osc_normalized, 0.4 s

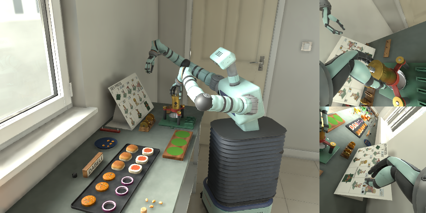R 613 -340 1089, 1 0 -100, 70 71 0, 13, tips 13 27 104, 18 53 105, 3 53 105. L 479 -72 983, 1 -1 -100, -36 93 -1, 68, tips 13 1 105, 18 -80 105, 3 -79 105. Base. Camera 871 1494 1531, -17 -92 -36, -98 17 1

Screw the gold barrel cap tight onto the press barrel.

[-0.002, 0.000, 0.001, 0.000, 0.000, 0.000, 0.67, 0.000, 0.000, 0.000, 0.000, 0.000, 0.000, 0.000, 0.000, 0.000, 0.096, -0.042, -0.003, 0.005, 0.021, 0.041, -0.84, -0.001, -0.011, 0.000, 0.000, 0.007, 0.000, 0.006, 0.003, 0.001, 0.000, 0.000, 0.000]
